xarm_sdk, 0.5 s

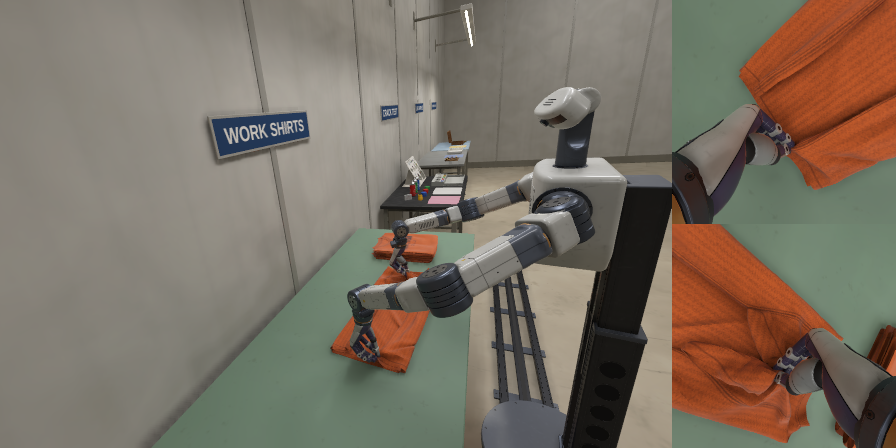R 599 -164 56, -57 -3 -82, 82 4 -58, 0, tips 15 37 125, 22 48 125, 5 47 125, -12 47 122, -28 49 109. L 532 349 40, -57 -3 -82, -82 -4 57, 0, tips 12 -44 124, 22 -49 125, 3 -50 126, -13 -47 122, -28 -49 109. Base. Camera 161 1076 795, 51 -79 -33, -86 -51 -11
right.set_servo_cartesian([598.6, -163.5, 55.9, -144.9, 0.0, 92.6])
right.set_gripper_position(0)
right.move_thumb(15.3, 36.9, 124.6)
right.move_index(22.1, 48.5, 125.1)
right.move_middle(4.9, 47.1, 125.0)
right.move_ring(-12.5, 47.3, 121.9)
right.move_little(-27.9, 49.1, 109.0)
left.set_servo_cartesian([531.6, 348.5, 40.3, 145.1, 0.2, -87.2])
left.set_gripper_position(0)
left.move_thumb(12.1, -44.4, 124.0)
left.move_index(22.1, -48.9, 125.2)
left.move_middle(3.3, -50.3, 125.9)
left.move_ring(-12.8, -47.2, 121.6)
left.move_little(-28.0, -49.2, 108.8)
base.move(0.0, 0.0, 0.0)

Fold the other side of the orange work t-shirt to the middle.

right.set_servo_cartesian([616.7, -163.6, 52.7, -145.0, 0.1, 92.7])
right.move_thumb(19.0, 70.3, 108.4)
right.move_index(18.2, 29.5, 115.6)
right.move_middle(5.0, 38.7, 120.2)
right.move_ring(-12.5, 47.2, 121.9)
right.move_little(-27.8, 49.0, 109.0)
left.set_servo_cartesian([545.3, 350.3, 35.8, 145.2, 0.3, -87.2])
left.move_thumb(19.4, -76.4, 106.8)
left.move_index(18.3, -29.6, 115.7)
left.move_middle(4.8, -39.9, 120.4)
left.move_little(-27.9, -49.1, 108.7)
